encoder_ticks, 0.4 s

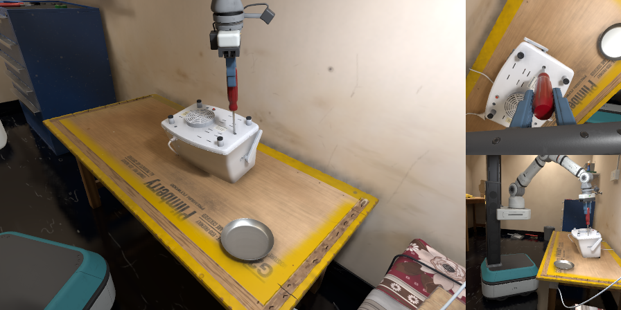R joints 59 44 80 6 50 -163, 415 -556 328, 13 -6 -99, -98 -19 -12, 25. Torso joints 368. Base. Camera -262 -711 528, 83 18 -52, 23 -97 4
2719,2544,2958,2116,2614,190,25,368,0,0,2048

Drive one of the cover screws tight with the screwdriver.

2719,2549,2955,2116,2611,190,0,368,0,0,2048
